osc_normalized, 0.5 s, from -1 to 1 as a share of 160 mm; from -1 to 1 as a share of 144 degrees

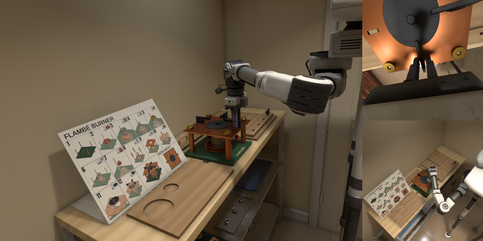R 544 139 137, 0 0 -100, 0 -100 0, 17. Base. Camera 176 1033 482, 56 -77 -31, -82 -56 -10

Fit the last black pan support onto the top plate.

[-0.001, -0.022, 0.177, 0.000, 0.000, 0.004, 0.56, 0.000, 0.000, 0.000]
